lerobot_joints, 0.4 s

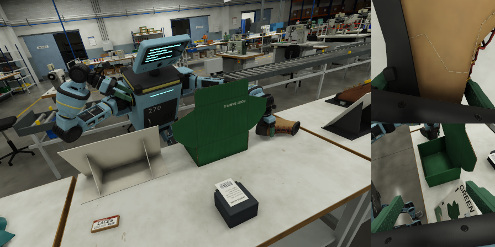R joints 94 65 -12 119 -55 92 -5, 364 -259 408, 26 75 -61, 94 -33 -1, 110. L joints 106 40 -83 55 75 -87 -90, 641 422 33, 3 14 -99, 96 -27 -1, 95. Torso joints 421. Base. Camera 1171 -470 636, -76 46 -46, 57 81 -12
{"right_j1.pos": 93.9, "right_j2.pos": 64.9, "right_j3.pos": -12.2, "right_j4.pos": 119.1, "right_j5.pos": -55.3, "right_j6.pos": 92.3, "right_j7.pos": -4.6, "right_grip.pos": 100, "left_j1.pos": 105.6, "left_j2.pos": 40.0, "left_j3.pos": -83.4, "left_j4.pos": 55.2, "left_j5.pos": 75.5, "left_j6.pos": -86.6, "left_j7.pos": -90.3, "left_grip.pos": 86, "t1.pos": 421.1, "forward.pos": 0.0, "left.pos": 0.0, "turn_left.pos": 0.0}

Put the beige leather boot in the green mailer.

{"right_j1.pos": 93.8, "right_j2.pos": 65.0, "right_j3.pos": -12.2, "right_j4.pos": 119.1, "right_j5.pos": -55.2, "right_j6.pos": 92.2, "right_j7.pos": -4.6, "right_grip.pos": 100, "left_j1.pos": 108.0, "left_j2.pos": 41.5, "left_j3.pos": -82.8, "left_j4.pos": 58.4, "left_j5.pos": 75.2, "left_j6.pos": -90.7, "left_j7.pos": -89.1, "left_grip.pos": 77, "t1.pos": 421.3, "forward.pos": 0.0, "left.pos": 0.0, "turn_left.pos": 0.0}
